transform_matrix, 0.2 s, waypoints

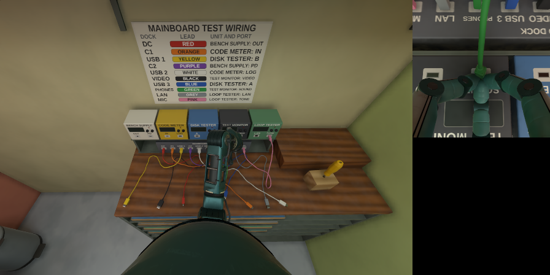R 620 -101 166, 80 1 -60, 29 87 40, 0, tips 0 -10 151, 9 5 150, 2 -1 146. Base. Head 0 50. Camera 104 0 763, 64 0 -77, 0 -100 0
matrix: -0.526 0.293 0.799 0.620 0.496 0.868 0.009 -0.101 -0.691 0.401 -0.602 0.166; gripper: 0.000; thumb: 0.000 -0.010 0.151; index: 0.009 0.005 0.150; middle: 0.002 -0.001 0.146
base: 0.000 0.000 0.000
head: 0.001 0.873

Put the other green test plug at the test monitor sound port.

matrix: -0.529 0.294 0.796 0.622 0.497 0.868 0.009 -0.101 -0.688 0.401 -0.605 0.162; gripper: 0.023; thumb: 0.000 -0.018 0.153; index: 0.016 0.009 0.153; middle: -0.023 0.013 0.154
head: 0.000 0.871
